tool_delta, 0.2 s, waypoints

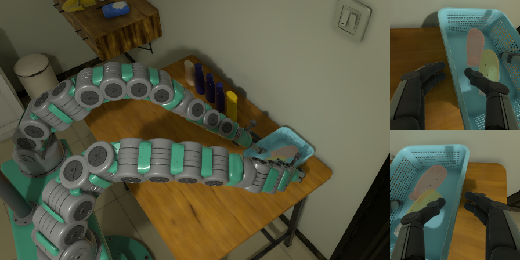R 293 1156 786, 38 71 59, 75 14 -64, 36, tips 0 -27 146, 12 26 147, -12 25 146. L 188 1156 904, 69 71 11, 30 -14 -94, 35, tips 0 27 146, 12 -26 146, -12 -25 147. Camera 1194, -5 75 66, 100 7 0

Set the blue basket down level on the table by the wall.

R504501488500500500501t500500500i500501500m500500500 L504499488500500500501t500500500i500499500m500500500
